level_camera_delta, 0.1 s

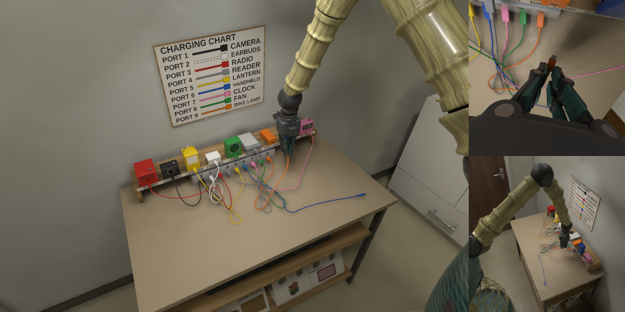R 176 717 880, 1 100 -4, 97 0 26, 11. Base. Camera 852, -4 64 76, 100 5 0

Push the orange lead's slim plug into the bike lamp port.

R488511533501484500489 B500500500
